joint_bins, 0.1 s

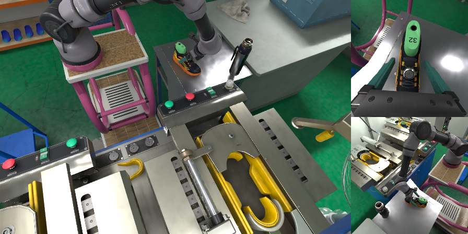R joints -54 58 23 97 -6 59 28, 293 420 54, -54 -18 -82, -31 95 0, 80. Camera 995 -2 835, -42 24 -88, 41 91 5

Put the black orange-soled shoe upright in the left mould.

128 131 128 127 128 127 128 127
